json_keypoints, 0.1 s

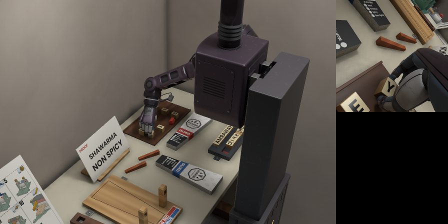R 442 -170 30, 0 0 -100, -31 95 0, 17, tips 13 18 104, 13 59 106, 6 37 62, -9 34 55, -18 33 50. Base. Camera -364 965 1151, 43 -68 -59, -85 -53 -1
{"arm": {"points": [441.8, -170.2, 150.0, 447.9, -187.4, 29.9, 436.5, -152.1, 30.0], "thumb": [13.0, 17.9, 104.4], "index": [12.6, 58.5, 105.7], "middle": [5.6, 36.8, 61.9], "ring": [-8.7, 33.7, 55.2], "little": [-18.3, 32.6, 49.9]}, "base": [0.0, 0.0, 0.000]}

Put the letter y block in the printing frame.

{"arm": {"points": [442.3, -168.9, 152.4, 445.8, -178.1, 32.4, 439.5, -158.7, 32.5], "thumb": [13.0, 21.3, 104.4], "index": [12.6, 52.5, 105.7], "middle": [5.6, 36.5, 61.2], "ring": [-8.8, 33.8, 54.8], "little": [-17.8, 32.5, 49.1]}, "base": [0.0, 0.1, 0.000]}
